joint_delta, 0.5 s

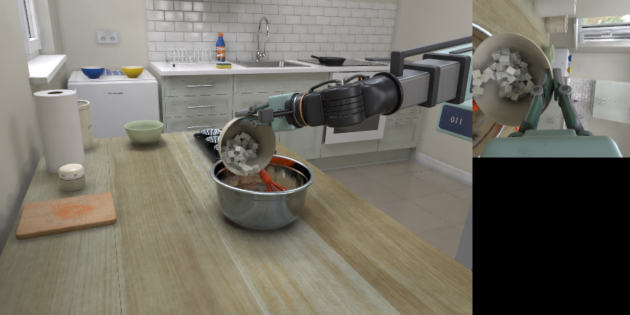R joints -7 82 55 66 -77 -63 4, 742 -117 236, 53 -81 -26, 10 -24 96, 5. Torso joints 666. Camera 1027 605 428, -33 -88 -35, -94 34 2

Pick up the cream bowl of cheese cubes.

R470460505505394459543495
